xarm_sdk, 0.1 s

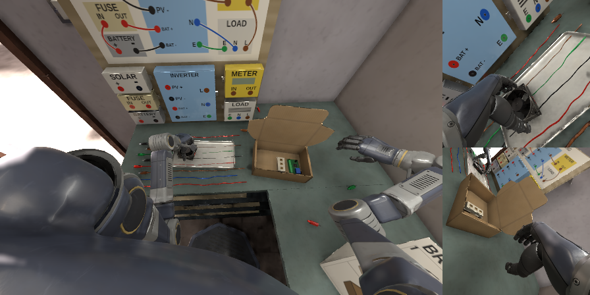R 586 -346 150, 42 24 -87, 25 90 37, 56, tips 15 12 124, 21 82 125, 4 82 126, -12 83 121, -27 85 109. L 432 331 32, 0 0 -100, -99 -14 0, 91, tips 15 6 124, 21 -99 125, 4 -100 125, -13 -100 122, -28 -97 106. Base. Head 20 55. Camera 100 25 664, 53 20 -82, 35 -94 0
right.set_servo_cartesian([586.3, -345.9, 149.9, 157.2, 18.7, 156.9])
right.set_gripper_position(491)
right.move_thumb(14.6, 11.5, 124.2)
right.move_index(21.2, 81.8, 125.2)
right.move_middle(4.3, 82.3, 125.5)
right.move_ring(-12.3, 82.7, 121.4)
right.move_little(-27.2, 84.7, 109.0)
left.set_servo_cartesian([432.3, 331.2, 32.3, 179.9, -0.2, -82.2])
left.set_gripper_position(804)
left.move_thumb(15.1, 6.2, 124.3)
left.move_index(21.4, -99.4, 125.3)
left.move_middle(4.2, -99.7, 125.4)
left.move_ring(-12.8, -100.4, 121.6)
left.move_little(-27.6, -97.0, 106.1)
base.move(0.0, 0.0, 0.0)
head.move(20.4, 55.5)

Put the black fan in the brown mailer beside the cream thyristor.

right.set_servo_cartesian([586.4, -345.9, 149.9, 157.2, 18.7, 156.9])
right.set_gripper_position(492)
right.move_index(21.2, 82.0, 125.2)
right.move_middle(4.4, 82.4, 125.5)
right.move_ring(-12.2, 82.9, 121.4)
right.move_little(-28.0, 85.2, 108.8)
left.set_servo_cartesian([432.0, 331.5, 25.9, 180.1, -0.2, -82.2])
left.set_gripper_position(799)
left.move_thumb(15.2, 5.9, 124.4)
left.move_middle(4.2, -99.4, 125.4)
left.move_ring(-12.7, -100.5, 121.6)
left.move_little(-28.3, -99.6, 104.7)
